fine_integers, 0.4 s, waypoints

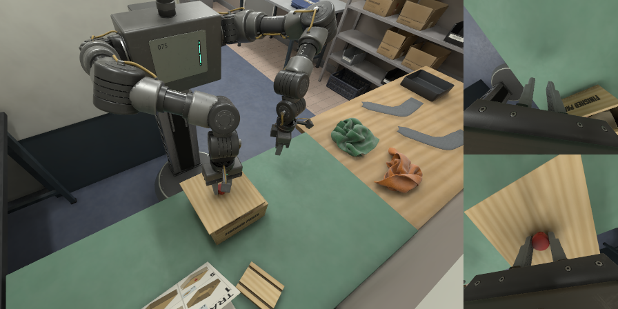R 600 -91 1003, 3 -3 -100, -19 -98 3, 31. L 541 201 974, 0 0 -100, 75 -66 0, 24. Base. Camera 931 -283 1639, -53 36 -77, 52 85 4
59985,-9126,100347,30978,-2943,454,3080,54102,20071,97394,-28568,-13000,60,2425,0,0,0

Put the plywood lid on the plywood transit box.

60227,-7082,98079,30932,-2956,667,32,54066,20007,97430,-28567,-12999,51,2425,-2,0,-1
